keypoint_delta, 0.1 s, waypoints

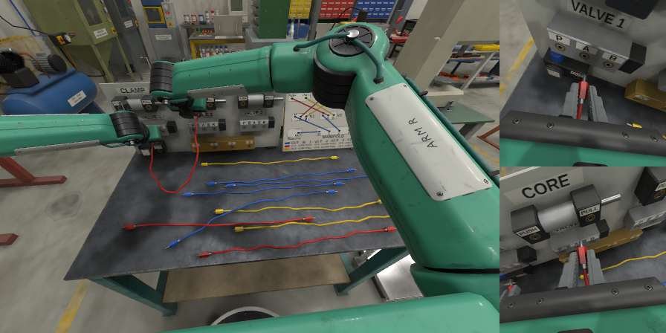R -177 302 580, 7 71 70, 100 -1 -9, 15. L -376 414 567, -19 71 68, 96 -1 28, 15. Base. Head -6 44. Camera 1363, 0 70 72, 100 0 0

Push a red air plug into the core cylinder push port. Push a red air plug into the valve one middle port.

R462499499492500496463501504 L479493501506501497533501510 B501500500 E498499
